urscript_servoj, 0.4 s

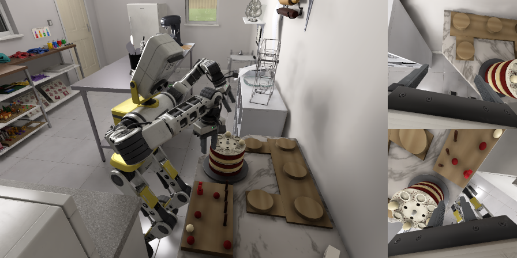R joints 121 36 -92 101 118 -101 -82, 393 -126 189, 0 0 -100, -51 -86 0, 36. L joints 151 68 -115 130 -80 88 64, 374 261 198, 50 4 -87, 9 -100 0, 110. Torso joints 310. Base. Camera 602 -732 676, -35 77 -53, 91 41 0
servoj([2.1183, 0.6197, -1.6100, 1.7548, 2.0620, -1.7561, -1.4376]) # right
rq_move(171) # right
servoj([2.6296, 1.1782, -2.0024, 2.2735, -1.3970, 1.5351, 1.1223]) # left
rq_move(0) # left
set_torso([0.310])
set_base([0.000, 0.000, 0.0000])

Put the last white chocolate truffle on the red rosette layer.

servoj([2.0534, 0.8770, -1.6627, 1.8491, 1.9427, -1.7548, -1.6185]) # right
servoj([2.6298, 1.1771, -2.0022, 2.2727, -1.3967, 1.5358, 1.1226]) # left
set_base([0.000, 0.000, 0.0002])
